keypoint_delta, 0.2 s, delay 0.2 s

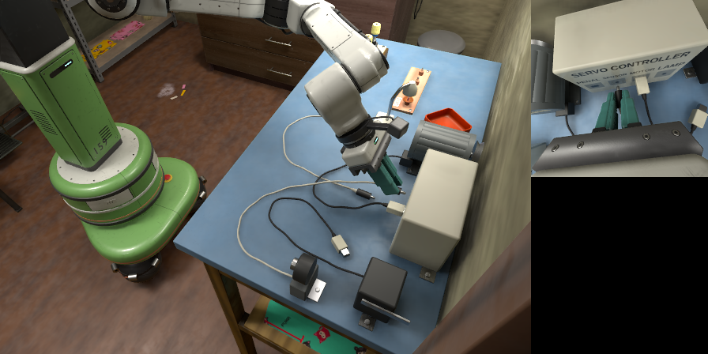R 211 562 446, 55 78 -30, -49 0 -87, 12. Base. Camera 621, -5 76 65, 100 6 0

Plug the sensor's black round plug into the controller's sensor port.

R503499498495501489507501510 B500500500
